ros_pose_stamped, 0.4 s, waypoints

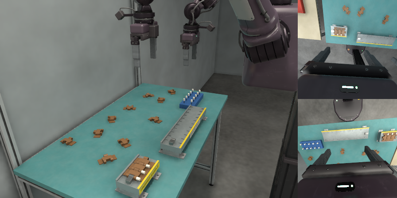R 373 -44 408, 0 0 -100, 0 100 0, 110. L 437 266 481, 0 0 -100, 0 -100 0, 110. Base. Camera 65 972 684, 42 -81 -41, -89 -45 -3
right_pose: {position: {x: 0.3728, y: -0.0440, z: 0.4083}, orientation: {x: 0.000, y: -1.000, z: 0.001, w: 0.001}}
right_gripper: {position: 0.1100}
left_pose: {position: {x: 0.4371, y: 0.2660, z: 0.4812}, orientation: {x: 1.000, y: 0.000, z: -0.001, w: 0.001}}
left_gripper: {position: 0.1100}
base: {forward: 0.0000, left: 0.0000, turn_left: 0.000}

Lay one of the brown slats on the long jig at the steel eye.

right_pose: {position: {x: 0.3737, y: -0.0438, z: 0.4082}, orientation: {x: 0.000, y: -1.000, z: 0.001, w: 0.000}}
left_pose: {position: {x: 0.4380, y: 0.2662, z: 0.4810}, orientation: {x: 1.000, y: 0.000, z: -0.001, w: 0.000}}
base: {forward: 0.0341, left: -0.0190, turn_left: 0.239}
